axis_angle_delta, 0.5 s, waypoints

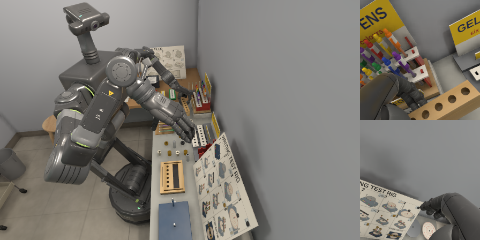R 459 -314 526, 0 0 -100, 100 0 0, 96, tips 15 -12 123, 21 106 124, 4 106 125, -13 107 122, -28 104 102. L 330 336 128, 3 -15 -99, -89 -46 5, 25, tips 15 -25 124, 23 -66 125, 6 -65 126, -10 -42 56, -22 -42 51. Base. Camera 599 -689 928, -21 71 -67, 97 25 -4

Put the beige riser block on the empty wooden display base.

right position: 0.1 -0.1 0.0
left position: 2.6 -19.2 1.2; rotation: -0.25 0.36 -0.90 5.8; gripper: 1.0; thumb: 0.0 -1.4 -0.3; index: -0.1 0.6 -0.1; middle: 0.0 0.8 -0.3; ring: 0.0 0.0 0.0; little: 0.1 0.1 0.1
base: 0.0 0.0 0.0
